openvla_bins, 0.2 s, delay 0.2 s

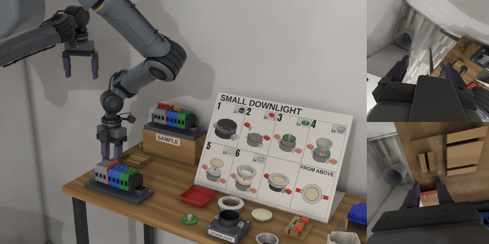R -246 132 1590, -4 96 28, 85 18 -49, 42. L -367 -172 1672, 0 93 36, 98 7 -19, 94. Base. Camera 707, 0 -93 -36

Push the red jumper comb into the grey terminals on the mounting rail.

127 117 119 136 125 144 87 128 128 128 128 128 128 255 128 128 128
